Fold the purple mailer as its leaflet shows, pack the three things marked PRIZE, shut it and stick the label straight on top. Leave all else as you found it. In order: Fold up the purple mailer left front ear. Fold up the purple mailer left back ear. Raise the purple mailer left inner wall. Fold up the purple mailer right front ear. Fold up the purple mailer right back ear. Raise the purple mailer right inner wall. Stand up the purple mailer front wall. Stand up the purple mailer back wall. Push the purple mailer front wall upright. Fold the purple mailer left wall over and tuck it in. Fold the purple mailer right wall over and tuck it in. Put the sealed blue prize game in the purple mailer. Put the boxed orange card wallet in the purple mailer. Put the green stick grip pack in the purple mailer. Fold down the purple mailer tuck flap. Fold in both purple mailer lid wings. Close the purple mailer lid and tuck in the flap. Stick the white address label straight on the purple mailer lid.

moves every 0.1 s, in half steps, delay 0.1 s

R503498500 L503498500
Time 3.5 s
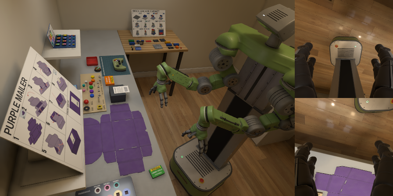C543 R542725489500600500555500416126t518426647i518574647m482574647r482426647e615688491 L592725401500600500445500584126t518574647i518426647m482426647r482574647e664687407

R503494500 L503494500
R502484501e500486500 L503484500e500486500
R502468501e500470500 L502470501e500472500
R503456500e500458500 L502456501e500458500
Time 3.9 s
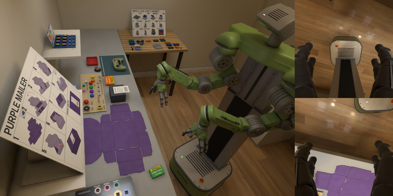C543 R542722489500600500555500416126t518426647i518574647m482574647r482426647e615686491 L592722401500600500445500584126t518574647i518426647m482426647r482574647e664685407

R503450500e500454500 L503450500e500452500
R502448501e500452500 L503450500e500452500
R502452501e500454500 L503452500e500454500
R503458500e500458500 L502458501e500458500
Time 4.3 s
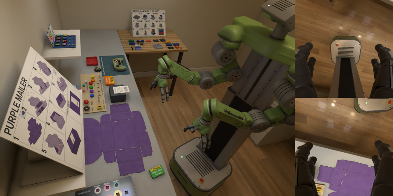C543 R542711489500600500555500416126t518426647i518574647m482574647r482426647e615676491 L592711401500600500445500584126t518574647i518426647m482426647r482574647e664675407

R503458500e500460500 L502460501e500460500
R503458500e500460500 L503458500e500460500
R503458500e500460500 L503458500e500460500
R503460500e500462500 L503462500e500462500
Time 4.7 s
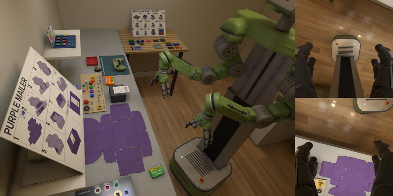C543 R542702489500600500555500416126t518426647i518574647m482574647r482426647e615667491 L592702401500600500445500584126t518574647i518426647m482426647r482574647e664666407

R503466500e500466500 L503466500e500466500
R502478501e503474500 L503476500e503474500
R502490501e500488500
hold
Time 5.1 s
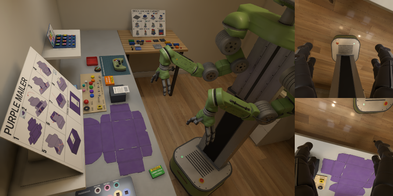C543 R542696489500600500555500416126t518426647i518574647m482574647r482426647e615660491 L592696401500600500445500584126t518574647i518426647m482426647r482574647e664659407

Re503500500 Le500500500
hold
hold
R503498500
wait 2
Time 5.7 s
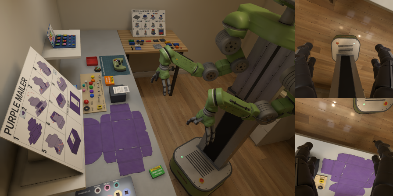C543 R542696489500600500555500416126t518426647i518574647m482574647r482426647e615659491 L592696401500600500445500584126t518574647i518426647m482426647r482574647e664658407

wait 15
R511506475 L506508492500462500500t500496500i500504500m500504500r500496500
R518514450 L510516482500422500500t500490500i500510500m500510500r500490500
R523516441e508508496 L511518478500410500500t500488500i500512500m500512500r500488500e507520498
R522514443 L512518479500410500500t500490500i500511500m500511500r500489500
